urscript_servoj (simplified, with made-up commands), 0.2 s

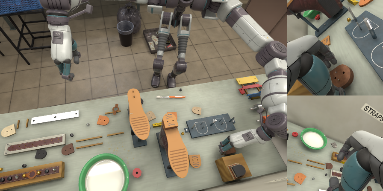R joints 152 58 -89 77 88 -80 17, 854 -458 375, 0 0 -100, 100 5 0, 30, tips 24 24 133, 24 93 135, 9 54 92. L joints 118 38 -75 56 106 -68 -61, 974 283 39, 13 5 -99, -33 94 0, 68, tips 22 -14 154, 30 -102 155, 6 -102 155. Torso joints 275. Base. Camera 1247 -159 909, -51 -3 -86, -12 99 3
right: servoj([2.6542, 1.0114, -1.5568, 1.3489, 1.5334, -1.3878, 0.2966])
right: rq_move(191)
right: set_thumb([0.024, 0.024, 0.133])
right: set_index([0.024, 0.093, 0.135])
right: set_middle([0.009, 0.054, 0.092])
left: servoj([2.0644, 0.6650, -1.3146, 0.9733, 1.8576, -1.1853, -1.0690])
left: rq_move(110)
left: set_thumb([0.022, -0.014, 0.154])
left: set_index([0.030, -0.102, 0.155])
left: set_middle([0.006, -0.102, 0.155])
set_torso([0.275])
set_base([0.000, 0.000, 0.0000])

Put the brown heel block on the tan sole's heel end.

right: rq_move(192)
right: set_thumb([0.024, 0.023, 0.133])
right: set_middle([0.009, 0.054, 0.093])
left: servoj([2.0508, 0.6642, -1.3105, 0.9721, 1.8544, -1.1763, -1.0756])
left: set_thumb([0.021, -0.015, 0.154])
left: set_index([0.030, -0.103, 0.155])
left: set_middle([0.006, -0.103, 0.155])
set_base([0.000, 0.000, -0.0003])
